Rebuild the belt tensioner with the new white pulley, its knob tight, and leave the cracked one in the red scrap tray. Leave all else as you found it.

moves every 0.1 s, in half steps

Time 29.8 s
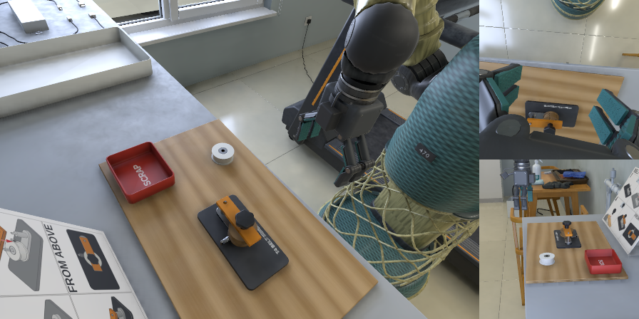C548 R553598339500600499543499410112e586497448

R500500500500500500494
R489498491500508500500
R470496481500520500483
R448496464500530500500
R428498453500534500485e486516438
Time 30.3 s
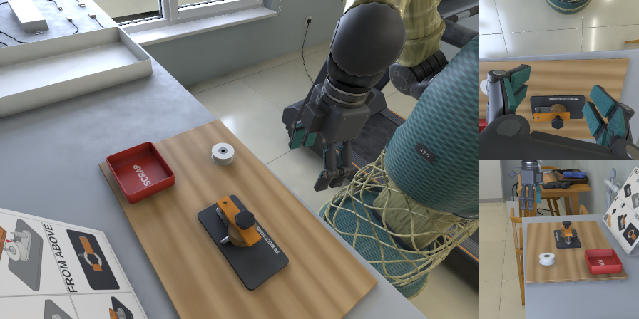C548 R544597334500600499527499404091e586498442

R417506447501536501500e479524431
R415514446501538501487e476530425
R418520446500538500500
R420526447499538501494
R431528456500536503500
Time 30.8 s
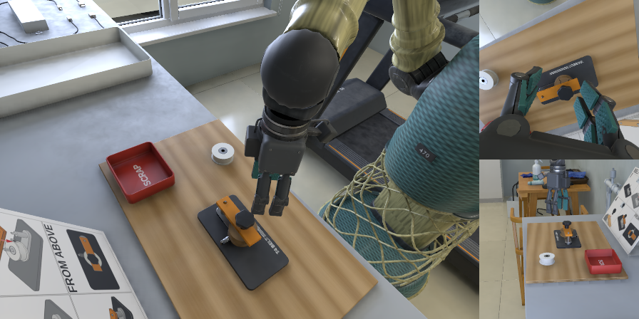C548 R522602320501600500492500400065e579507422

R451524467500532503500
R473514481500548503500e506510463
R489506494500576503500e528492466
R499500499500594503500e547480462
R503498500499600501500
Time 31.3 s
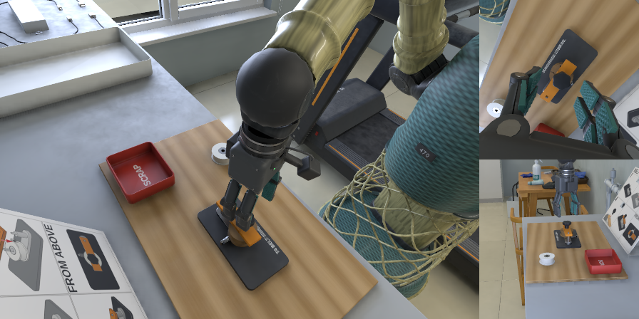C548 R516605317500600501441501419065e583508410

R501500501499600501500
R500500500500600503500e553490456
R501500499501574501500
R500500500500532500500
R499502501
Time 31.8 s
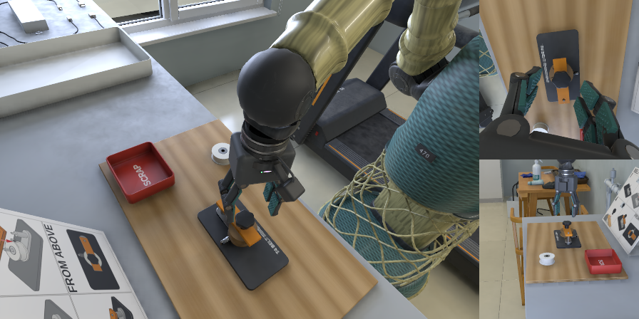C548 R516605317500600500402500478065e593506401

hold
hold
R501502499500500500495
R500514497
R497528494500500500490
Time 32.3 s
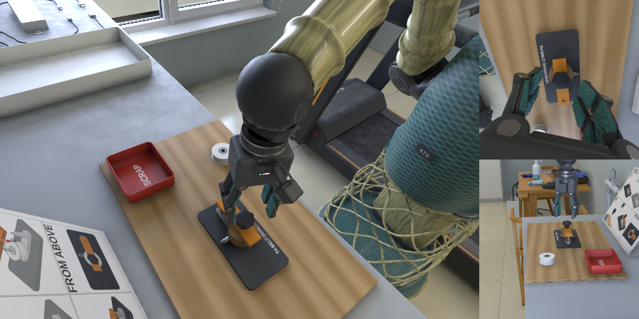C548 R516607316500600500402500478057e593506400

R497538494
R497542494500500500496
R499536499
R500530500
R500516500
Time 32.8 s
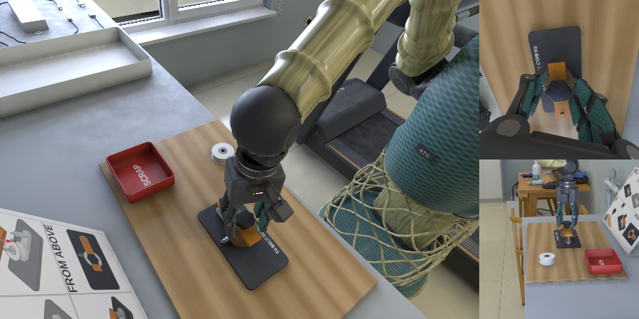C548 R516616316500600500402500478049e590509397

R501504499
hold
R501500499500500500460
R500500500500500500460
R500500500500500500460
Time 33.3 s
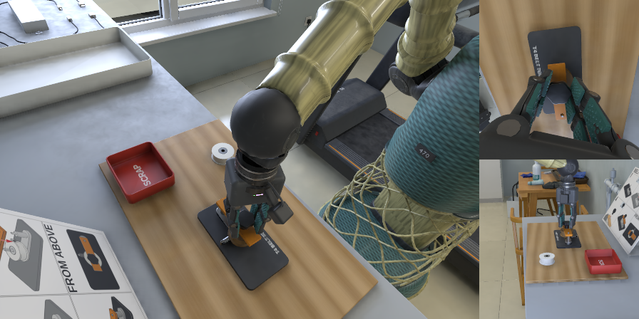C548 R516617316500600500402500478033e590510397

R500498500501500501466
hold
hold
hold
hold
R500502500499488501500
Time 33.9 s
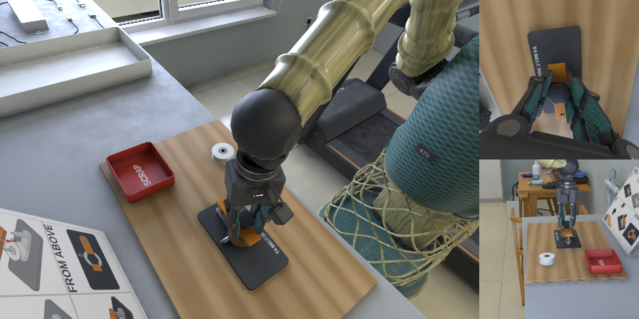C548 R516617316500600501403500477032e591510396

R500504500499474501500
R500506500500450500500
R500506500500426500500e457508539
R499506501499406499500
R499506501499396499500
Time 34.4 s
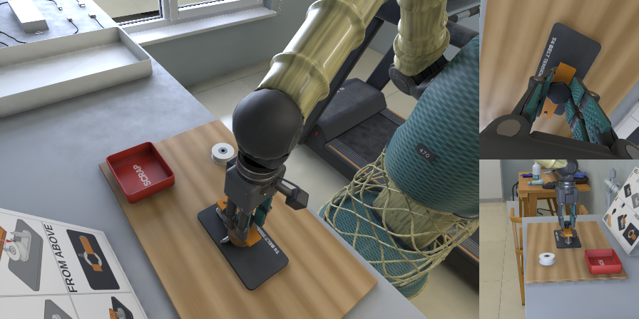C548 R516617316500600500434500425032e583511404

R499504501499392499500e442522552
R499502499500390497500
R499500499500390497500e442530546
R499498499500390497500
R499498499501390499500e447534538
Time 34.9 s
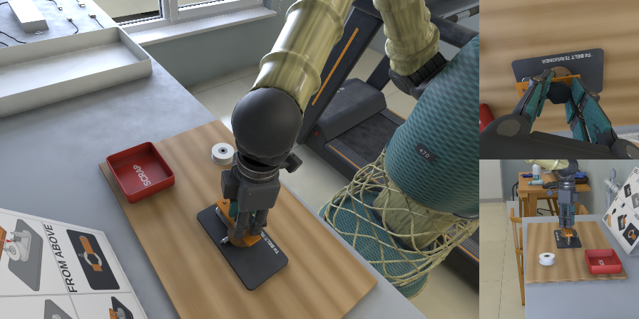C548 R516617316500600500530500405032e569517416

R499498499501392499500
R500498500501392499500
R501498499500392500500e456538529
R501498499500392500500
R501498499500392500500e460542525
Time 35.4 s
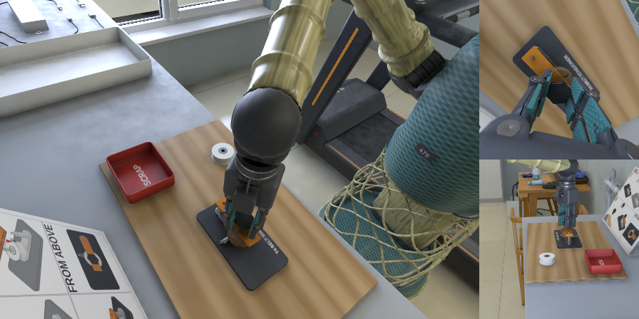C548 R516617316500600500597500475033e557527425

R501498499500392500500
R501498499500392497500
R503498497500392497500e467540518
R503498497500392497500
R501498499500392497500e470540515
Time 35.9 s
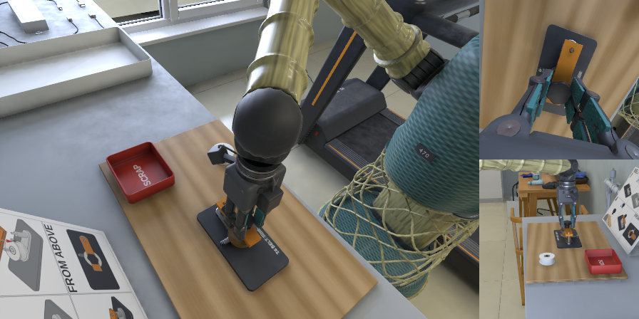C548 R516617316499600500572501569032e548537430

R501498499501392499500
R503498500501394499500e473540510
R503498500503394497500
R503498500503392497500e479538504
R503498500503392497500
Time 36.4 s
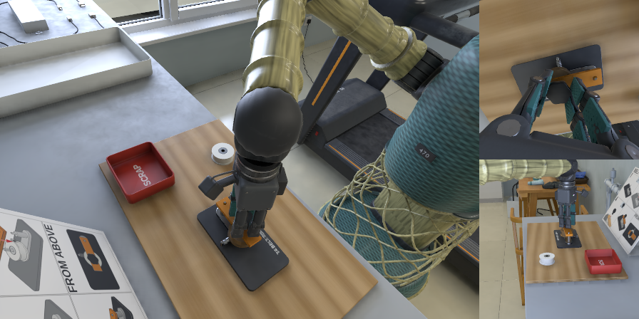C548 R516617316499600499490501599033e541547433

R503498500504394499500e483534500
R501498501504402499515
R501498501503440500500
R501498501503488500500
R503500500501544501500e506490494
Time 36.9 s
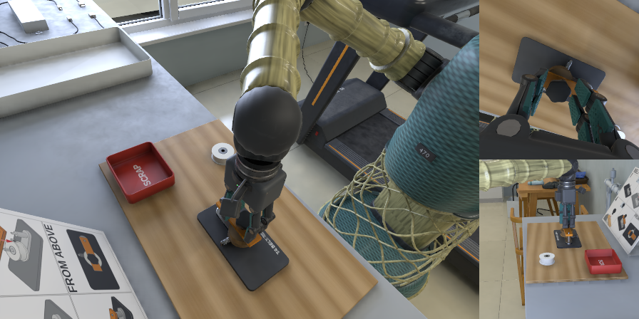C548 R516616316500600500432500573048e539552434

R501502499500586500500
R501500499500602500500e516472493
R500498500500606500500
R500500500500606500500e518468493
R500498500499606501500
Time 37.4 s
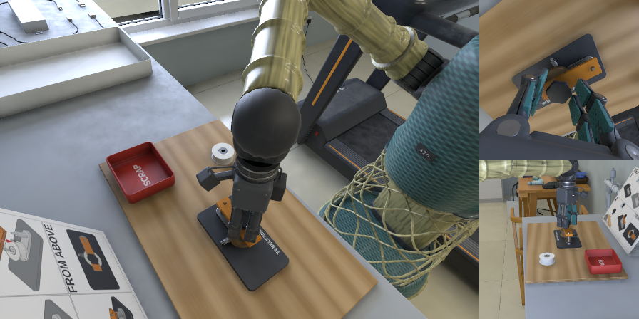C548 R516617316500600500516500599048e543545432

R500498500500606503500e523466492
R503498500500608500500
R501500499500610500500e524466487
R500498500499610501500
R500498500499610501500
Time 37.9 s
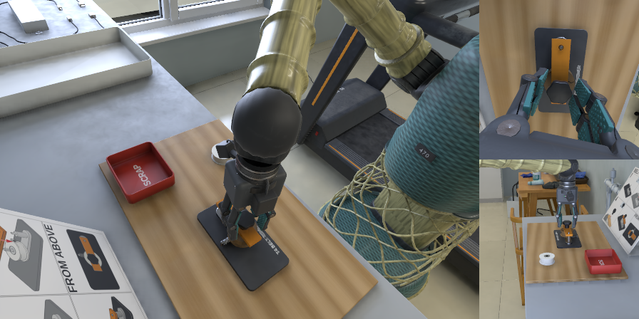C548 R516617316500600500593500537048e550535429

R501498501500612500500e533462482
R500498500500612500500
R500500500500610500500e535462476
R501498499501610501500
R501498499501610501500e541464470
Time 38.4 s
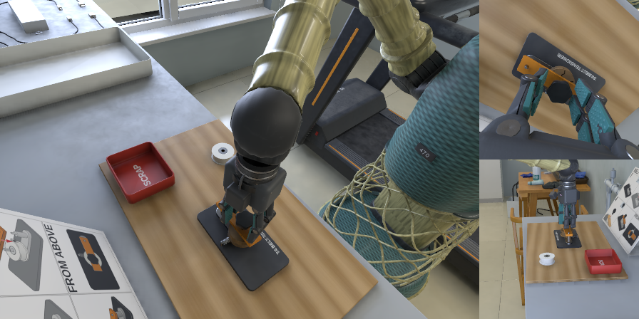C548 R516617316500600500572500430048e560524422

R500500500499610501500
R499500501499610501500
R501498501500610500500e548468463
R504498499500610500500
R500500500500610500500e550472459
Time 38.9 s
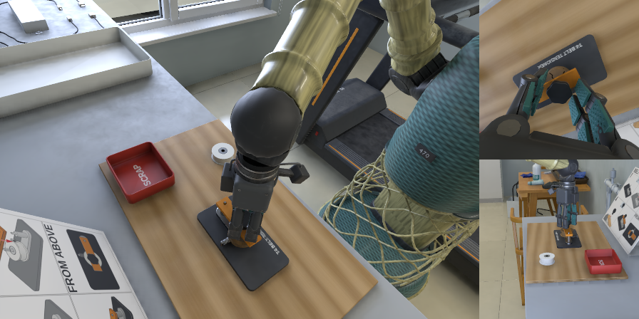C548 R516617316500600500486500401048e573515413

R500498500501610501500
R500500500501610501500e554478452
R501498499500610503500
R500500500499610501500e555486451
R500498500500608500460
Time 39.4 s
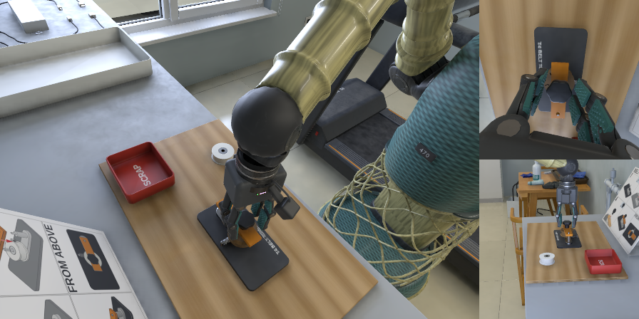C548 R516617316500600500404500472048e587510400

R500500500500576500460
R500500500501530501460
R501500501501502501490e497500503
R501500501500498500490e494500508
R501500501500498500490
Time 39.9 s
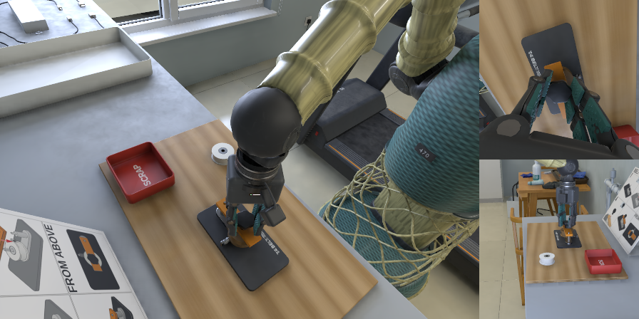C548 R516616315500600500400500495032e592509395

hold
hold
hold
R501500501500452500500
R501500501500406500500
R500500503500390500500e442512555
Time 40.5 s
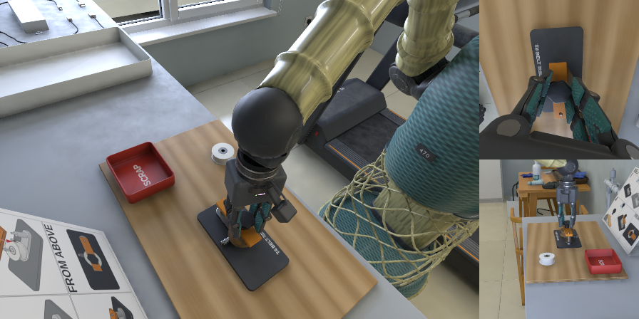C548 R516616315500600500404500472032e588510400

R500500500500388500500
R500500500501386499500
R500500500500386497500e440524551
R500500500500388497500
R500500500501390499500e442532546
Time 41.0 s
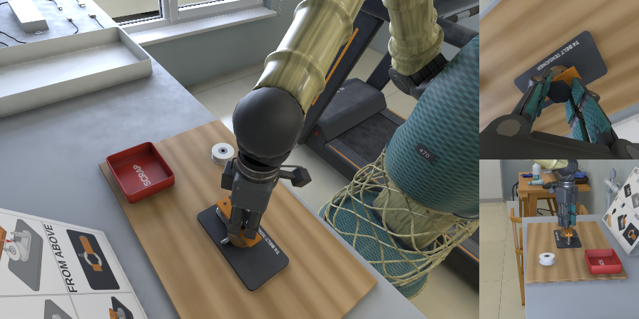C548 R516616316499600500487500401032e573515413

R500500500501390499500
R500500500503390497500
R500500500503390497500e452540531
R500500500501388499500
R500500500501388499500e456542527
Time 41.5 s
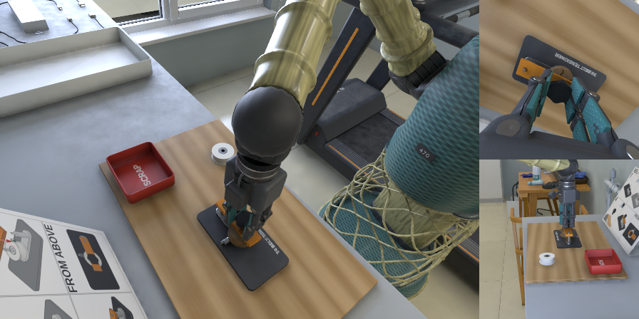C548 R516616316500600500572500431032e559525423

R500500500501390499500
R500498500501390499500e462542521
R500498500501390499500
R500498500501390499500e467540515
R501498499501388499500
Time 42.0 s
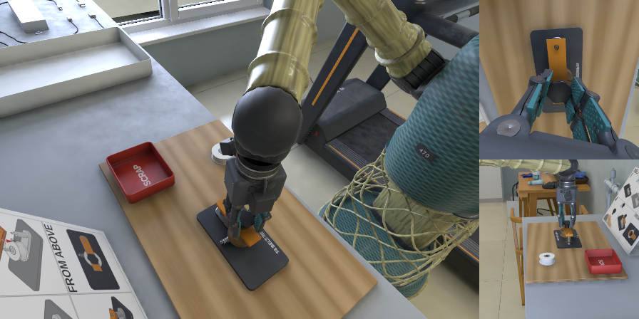C548 R516616316500600500593500538032e549535429

R501498499501388499500e472540511
R501498499501390499500
R501498499501392499500e476540510
R501498499501394499500
R501498499503394497500e479536504
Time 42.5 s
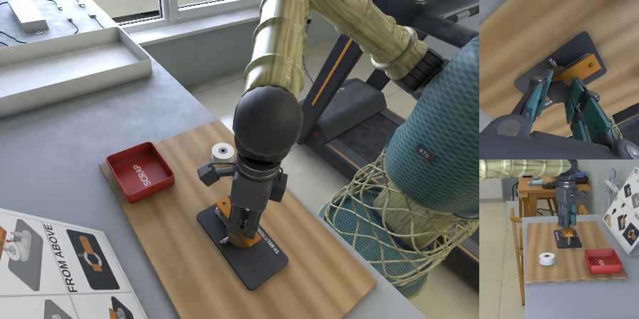C548 R516616316499600499515501599032e543545433

R501498499503394497500
R501498499503394500500e484532501
R503498500503396500515
R503498500503428500500
R501500499503474500500
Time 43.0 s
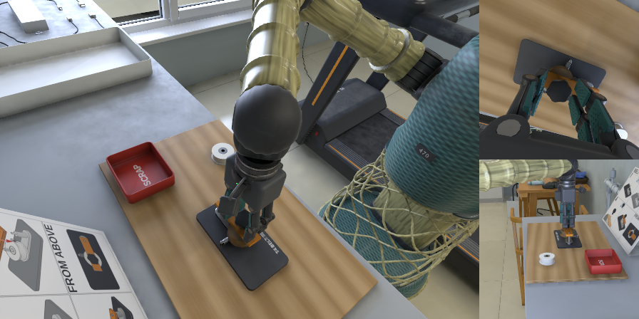C548 R516616316500600499432500573048e539553434

R501502499503528500500e503496494
R500502500500576500500
R500500500499600501500e514472497
R503498500499606501500
R501498499500606500500e518468493
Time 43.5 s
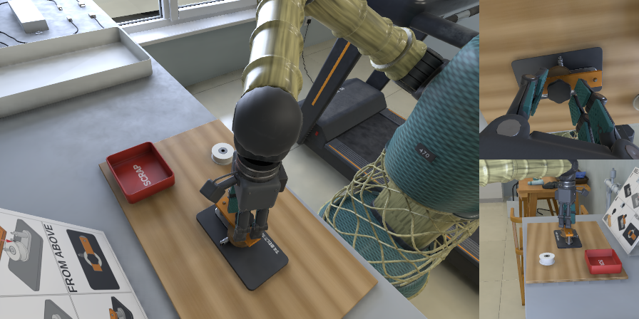C548 R516616316500600500490500600048e541548433

R500498500500606500500
R500500500500604500500e520468492
R503500500499604501500
R500500500499606501500e523466489
R500498500500608500500
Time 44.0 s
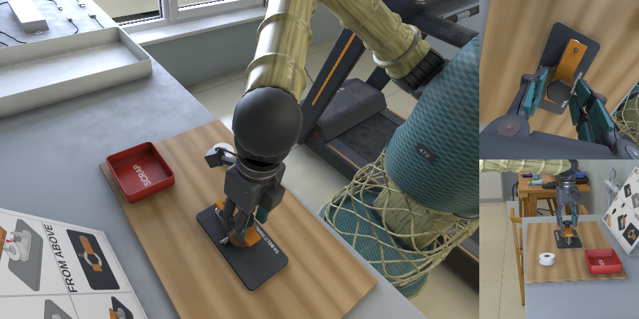C548 R516616316500600500578500562048e547538430

R500498500500610500500e527464485
R501498499501610501500
R501498501500610500500e533462482
R500498500499612501500
R500498500499612501500e537462478
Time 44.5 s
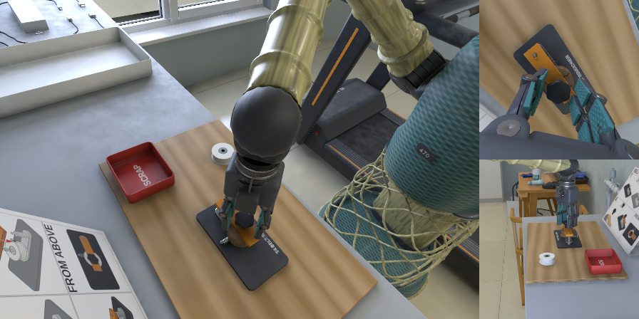C548 R516616316500600500593500463048e556528425

R501498499501610501500
R500500500500610500500e541466470
R500500500499610501500
R501500501500610500500e545466466
R503498500500610500500
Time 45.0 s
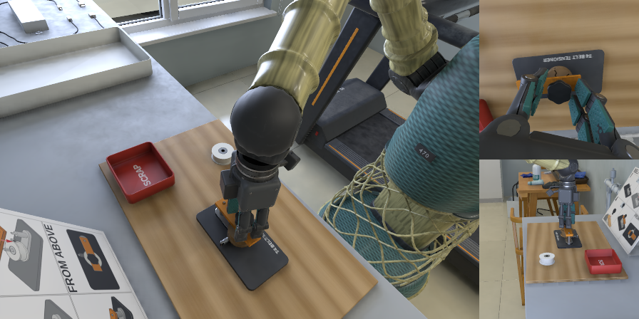C548 R516616316500600500525500403048e568518417

R501498499501610501500e550470462
R500498500501610501500
R500498500499610501500
R500500500499610501500e555480454
R500500500500610500500
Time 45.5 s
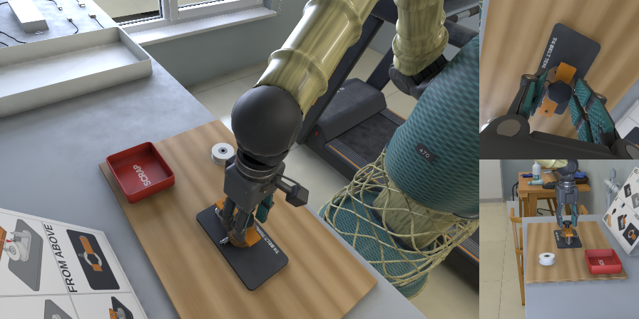C548 R516616316500600500429500430048e582511405

R500500500500610500500e555488448
R501498499501592501460
R503498500501548501460
R500500500500510500460
R497502503500498500500
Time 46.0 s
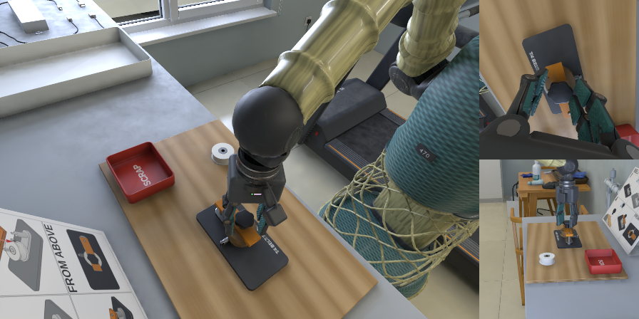C548 R516616315500600500400500496048e592509396

R499500501
R503498500500500500466
hold
hold
hold
R503498500500452500500e472502528
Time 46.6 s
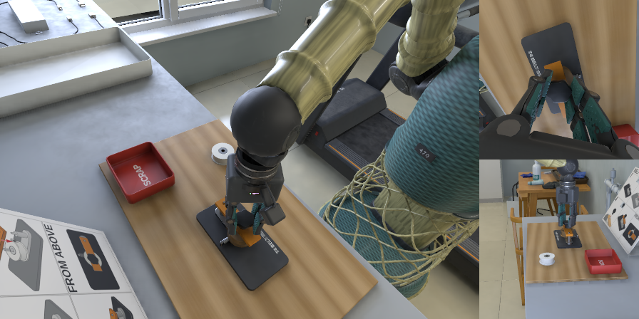C548 R515616316500600500400500495032e592509396

R503498500500406500500
R501498499499390499500
R501498499501388499500e439518555
R501498499501388499500
R503498500500388497500
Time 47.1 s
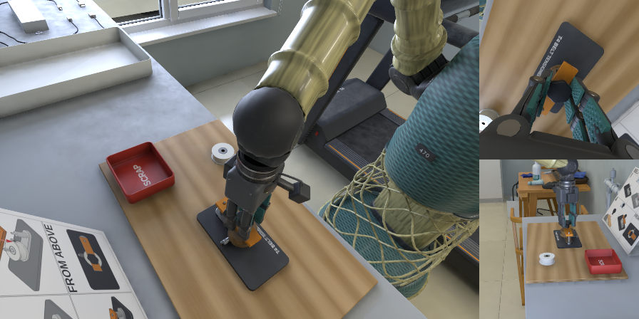C548 R516616316499600500448500415032e578513409

R503498500500388497500e440530548
R503498500501390496500
R501498501501390496500
R500498500501388499500e449540537
R500498500501388499500
